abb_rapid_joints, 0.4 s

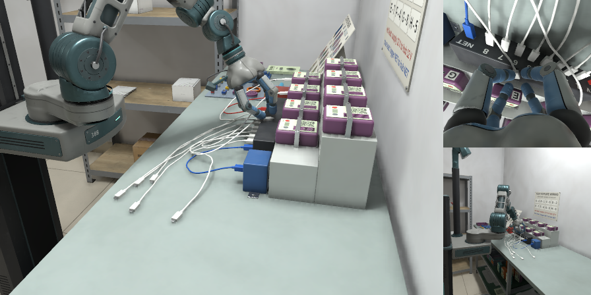R joints 24 -81 26 112 30 22 -26, 572 207 899, 52 -3 -85, 34 93 17, 24, tips 0 -18 155, 23 0 156, 0 25 158, -24 0 158. Torso joints 571. Base. Camera 743 -795 1276, -26 86 -44, 96 28 -1
MoveAbsJ [23.9,-81.2,25.8,112.2,29.5,22.3,-26.2], vmax, fine, tool0;
g_MoveTo 23.5;
Set_thumb [0.0,-17.7,154.6];
Set_index [23.1,0.0,155.7];
Set_middle [0.0,24.8,157.6];
Set_ring [-24.5,0.0,157.7];
Set_torso [571.0];
Set_base [0.0,0.0,0.0];

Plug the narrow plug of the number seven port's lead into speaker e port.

MoveAbsJ [23.7,-81.1,24.8,112.1,29.8,23.3,-26.8], vmax, fine, tool0;
g_MoveTo 25.4;
Set_thumb [0.0,-20.3,156.1];
Set_index [23.2,0.0,157.7];
Set_middle [0.0,24.5,157.5];
Set_ring [-24.6,0.0,157.7];
